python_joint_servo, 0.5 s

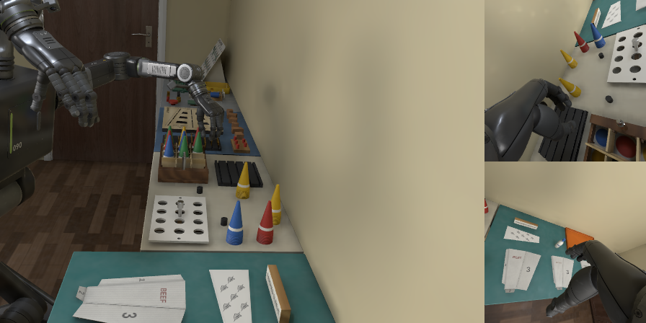R joints 143 63 -82 104 -86 108 -131, 400 -320 435, 0 0 -100, 99 -15 0, 96, tips 15 -12 123, 21 106 124, 4 106 125, -13 107 122, -28 104 102. L joints 131 81 -119 99 106 -54 -17, 499 404 174, 7 -3 -100, -86 51 -8, 26, tips 15 -26 124, 24 -67 126, 6 -67 125, -10 -40 66, -21 -39 60. Torso joints 213. Base. Camera 819 -1018 680, -12 92 -38, 98 17 10
right.servo_j([2.493, 1.092, -1.426, 1.818, -1.494, 1.889, -2.289])
right.gripper.move(0.096)
right.move_thumb(0.015, -0.012, 0.123)
right.move_index(0.021, 0.106, 0.124)
right.move_middle(0.004, 0.106, 0.125)
right.move_ring(-0.013, 0.107, 0.122)
right.move_little(-0.028, 0.104, 0.102)
left.servo_j([2.284, 1.412, -2.071, 1.728, 1.853, -0.938, -0.295])
left.gripper.move(0.026)
left.move_thumb(0.015, -0.026, 0.124)
left.move_index(0.024, -0.067, 0.126)
left.move_middle(0.006, -0.067, 0.125)
left.move_ring(-0.010, -0.040, 0.066)
left.move_little(-0.021, -0.039, 0.060)
torso.move(0.213)
base.move(0.000, 0.000, 0.000)

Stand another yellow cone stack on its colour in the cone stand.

right.servo_j([2.494, 1.091, -1.425, 1.816, -1.493, 1.890, -2.289])
left.servo_j([2.121, 1.029, -2.107, 1.402, 2.023, -0.761, -0.327])
left.gripper.move(0.027)
left.move_thumb(0.015, -0.026, 0.125)
left.move_ring(-0.010, -0.040, 0.065)
